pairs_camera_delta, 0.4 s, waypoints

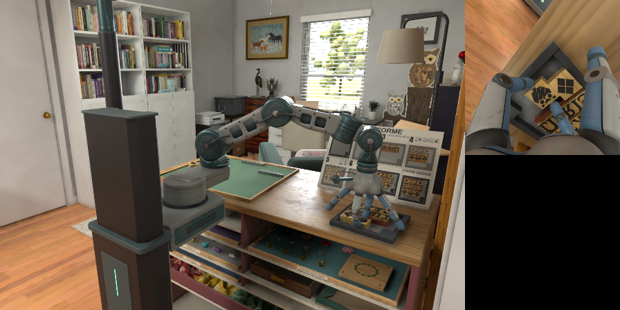R 416 202 1038, 1 97 26, 65 -20 73, 51, tips 0 -36 157, 110 0 149, 0 34 157, -116 0 145. Base. Camera 500, -1 -97 -26

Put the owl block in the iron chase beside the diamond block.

position x=+4 y=-7 z=-2 rotation rx=+8.9 ry=+2.0 rz=-7.9 grip=+9 thumb thumb_x=+0 thumb_y=-3 thumb_z=+1 index index_x=+0 index_y=+0 index_z=+0 middle middle_x=+0 middle_y=+6 middle_z=+1 ring ring_x=+1 ring_y=+0 ring_z=+0 | base forward=+0 left=+0 turn_left=+0.0
